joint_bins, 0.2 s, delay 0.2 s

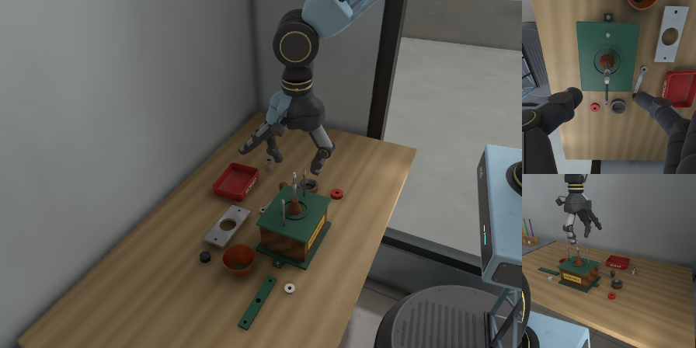R joints -12 13 0 119 -1 47 21, 574 109 242, 1 -1 -100, 99 -15 1, 70, tips 0 -48 176, 30 122 160, 0 46 178, -30 124 157. Torso joints 481. Camera 366 763 767, 32 -70 -63, -93 -37 -6

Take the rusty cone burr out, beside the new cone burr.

128 136 128 133 128 116 129 118 128 128 128 128 127 129 128 128 128 128 128 128 128
